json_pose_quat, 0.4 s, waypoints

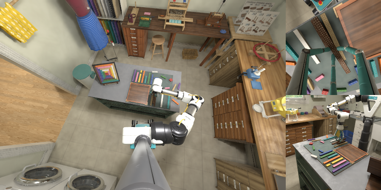R 460 -163 72, 0 0 -100, 92 39 0, 22, tips 0 -17 198, 18 10 200, -14 8 199. Base. Camera 32 -33 1165, 36 1 -93, -1 -100 -2
{"arm": {"position": [0.460, -0.163, 0.072], "rotation": [0.001, -0.554, -0.832, -0.001], "gripper": 0.022, "thumb": [0.000, -0.017, 0.198], "index": [0.018, 0.010, 0.200], "middle": [-0.014, 0.008, 0.199]}, "base": [0.000, 0.000, 0.000]}

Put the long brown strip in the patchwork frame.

{"arm": {"position": [0.461, -0.156, 0.074], "rotation": [-0.001, -0.555, -0.832, 0.003], "gripper": 0.007, "thumb": [0.000, -0.013, 0.197], "index": [0.007, 0.004, 0.196], "middle": [-0.007, 0.004, 0.197]}, "base": [0.034, 0.098, 0.100]}
